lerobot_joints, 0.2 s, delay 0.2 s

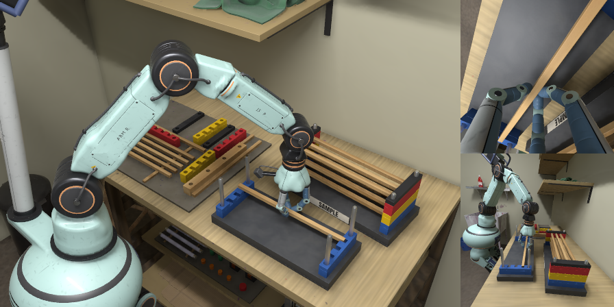R joints 38 31 94 4 50 -43, 381 -329 76, -8 -2 -100, 100 6 -8, 8, tips 0 -18 147, 6 6 145, -7 6 145. Torso joints 220. Base. Camera -426 -884 1033, 57 55 -61, 67 -74 -4
{"j1.pos": 37.9, "j2.pos": 30.7, "j3.pos": 94.0, "j4.pos": 3.5, "j5.pos": 50.4, "j6.pos": -43.5, "grip.pos": 6, "thumb_x.pos": 0.0, "thumb_y.pos": -17.6, "thumb_z.pos": 146.7, "index_x.pos": 6.4, "index_y.pos": 6.3, "index_z.pos": 145.1, "middle_x.pos": -7.1, "middle_y.pos": 6.3, "middle_z.pos": 144.7, "t1.pos": 220.3, "forward.pos": 0.0, "left.pos": 0.0, "turn_left.pos": 0.0}

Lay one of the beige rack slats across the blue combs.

{"j1.pos": 38.5, "j2.pos": 32.8, "j3.pos": 91.4, "j4.pos": 5.8, "j5.pos": 52.3, "j6.pos": -45.7, "grip.pos": 0, "thumb_x.pos": 0.0, "thumb_y.pos": -11.6, "thumb_z.pos": 144.5, "index_x.pos": 2.7, "index_y.pos": 1.9, "index_z.pos": 142.3, "middle_x.pos": -4.3, "middle_y.pos": 3.1, "middle_z.pos": 143.0, "t1.pos": 220.2, "forward.pos": -0.1, "left.pos": 0.0, "turn_left.pos": 0.0}
